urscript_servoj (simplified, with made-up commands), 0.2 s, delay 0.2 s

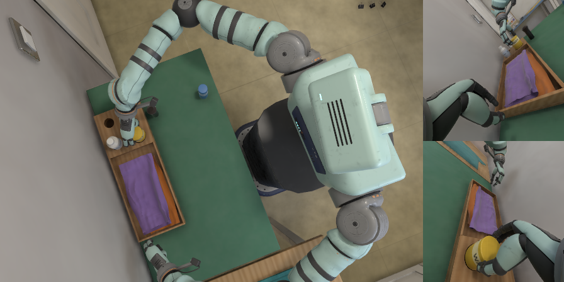R joints 67 66 -59 89 114 -59 -9, 573 -229 84, 0 0 -100, 58 82 0, 43, tips 13 9 105, 18 66 105, 3 65 105. L joints 61 43 -42 70 111 -58 -27, 637 131 72, 14 -24 -96, -47 84 -27, 7, tips 12 -26 105, 13 -53 105, 5 -37 63. Torso joints 224. Base. Camera 386 -3 1165, -4 -10 -99, -93 36 0
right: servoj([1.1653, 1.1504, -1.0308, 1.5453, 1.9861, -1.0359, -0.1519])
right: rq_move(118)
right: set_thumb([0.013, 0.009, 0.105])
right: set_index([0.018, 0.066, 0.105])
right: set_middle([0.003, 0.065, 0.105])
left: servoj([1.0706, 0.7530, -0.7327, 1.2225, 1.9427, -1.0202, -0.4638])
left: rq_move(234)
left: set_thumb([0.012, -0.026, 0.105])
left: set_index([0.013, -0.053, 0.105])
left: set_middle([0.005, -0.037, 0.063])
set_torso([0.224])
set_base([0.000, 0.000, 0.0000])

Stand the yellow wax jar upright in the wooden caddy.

right: servoj([1.1474, 1.1390, -1.0312, 1.5338, 1.9733, -1.0200, -0.1694])
right: rq_move(166)
right: set_thumb([0.014, 0.028, 0.102])
right: set_index([0.017, 0.054, 0.104])
right: set_middle([0.004, 0.059, 0.104])
left: rq_move(233)
left: set_thumb([0.012, -0.025, 0.105])
set_base([0.000, 0.000, -0.0002])
